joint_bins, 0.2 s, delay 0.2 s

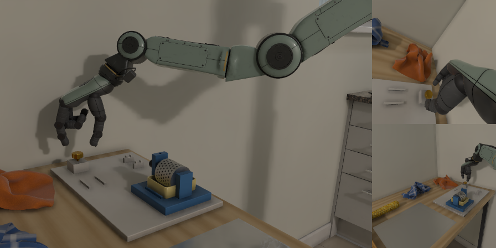R joints 36 46 51 14 -59 -21, 747 -408 95, 4 0 -100, 95 -31 4, 29, tips 19 23 148, 19 89 150, 8 52 90, -13 48 79. Torso joints 682. Camera 941 472 378, -47 -84 -26, -88 48 5

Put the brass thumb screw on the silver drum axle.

128 128 127 128 128 128 65 128 128 128 128 128 128 128 128 128 128 128 128 128
